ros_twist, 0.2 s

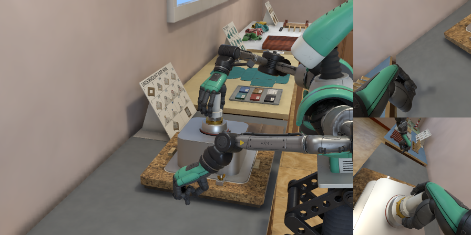R 445 -27 1014, 0 -1 -100, 36 93 -1, 66, tips 15 6 124, 21 87 125, 4 88 125, -12 87 121, -27 87 110. L 421 415 903, 1 0 -100, -100 -9 -1, 0, tips 22 -44 81, 17 -48 125, 6 -43 75, -10 -40 66, -22 -38 60. Base. Camera 168 1330 1513, 28 -89 -36, -95 -30 0

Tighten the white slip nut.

right_twist: {linear: {x: 0.000, y: -0.007, z: 0.000}, angular: {x: 0.00, y: 0.01, z: 1.91}}
right_gripper: {position: 0.067}
right_thumb: {thumb_x: 0.000, thumb_y: 0.000, thumb_z: 0.000}
right_index: {index_x: 0.000, index_y: 0.000, index_z: 0.000}
right_middle: {middle_x: 0.000, middle_y: 0.000, middle_z: 0.000}
right_ring: {ring_x: 0.000, ring_y: 0.000, ring_z: 0.000}
right_little: {little_x: 0.000, little_y: 0.000, little_z: 0.000}
left_twist: {linear: {x: 0.000, y: 0.000, z: 0.000}, angular: {x: 0.00, y: 0.00, z: 0.00}}
left_gripper: {position: 0.000}
left_thumb: {thumb_x: 0.000, thumb_y: 0.000, thumb_z: 0.000}
left_index: {index_x: 0.000, index_y: 0.000, index_z: 0.000}
left_middle: {middle_x: 0.000, middle_y: 0.000, middle_z: 0.000}
left_ring: {ring_x: 0.000, ring_y: 0.000, ring_z: 0.000}
left_little: {little_x: 0.000, little_y: 0.000, little_z: 0.000}
cmd_vel: {linear: {x: 0.000, y: 0.000}, angular: {z: 0.00}}
